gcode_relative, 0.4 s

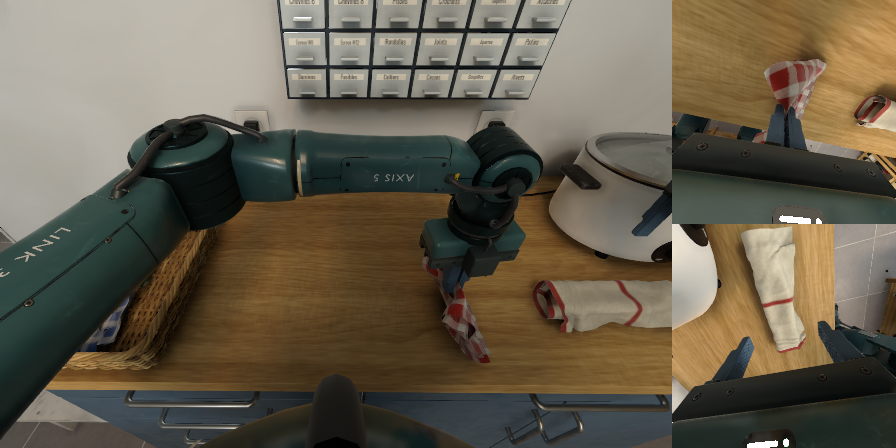R 387 -479 1055, 0 0 -100, -100 0 0, 90. L 375 -177 1000, 3 -6 -100, 8 -99 7, 3. Base. Head 0 42. Camera 113 0 1357, 74 0 -67, 0 -100 0

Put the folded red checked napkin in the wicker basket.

T2 G91 G1 X6.7 Y31.2 Z31.8 A1.0 B0.1 C0.0 S0.8
